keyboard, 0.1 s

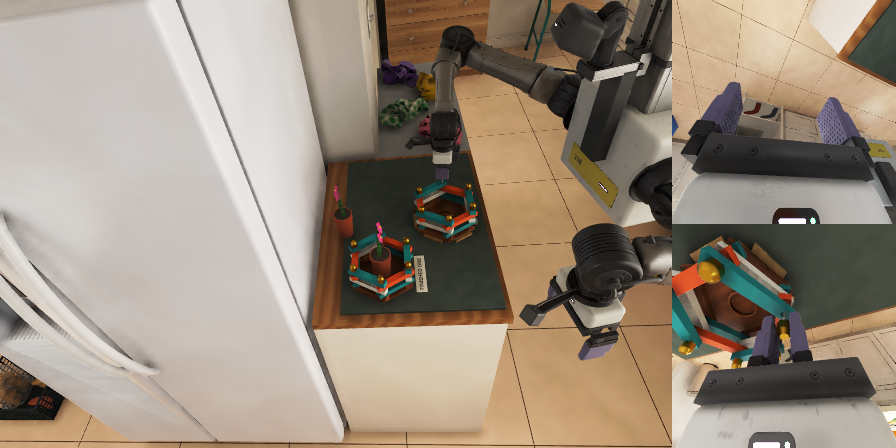R 194 903 1048, 0 100 0, 22 0 97, 16. L 295 689 381, 0 100 0, -15 0 99, 94. Base. Camera 1036, -11 71 69, 99 15 0

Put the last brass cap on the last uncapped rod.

R> f3 x16
